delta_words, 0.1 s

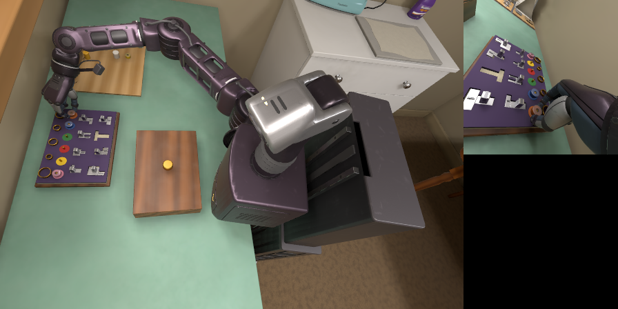R -336 656 423, 2 100 -7, -42 -5 -90, 5, tips 13 27 104, 13 53 105, 6 37 58, -9 35 51, -18 34 47. Base. Camera 1490, 20 87 45, 97 -23 0

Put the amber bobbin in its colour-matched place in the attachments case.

R down 1 open 2t500498500i500502500m500500501r500500500l500500500 B500500500
